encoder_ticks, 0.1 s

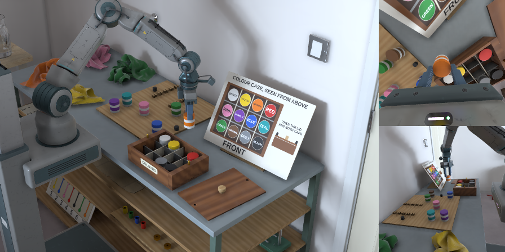R joints -11 45 -55 101 43 58 -27, 516 -237 939, 0 0 -100, -56 -83 0, 43. Torso joints 522. Base. Camera -776 -1735 2108, 56 64 -53, 76 -65 0
1925,2558,1421,3200,2537,2706,1735,43,522,0,0,2048

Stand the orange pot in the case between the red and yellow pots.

1967,2534,1413,3246,2530,2684,1666,37,521,0,0,2048
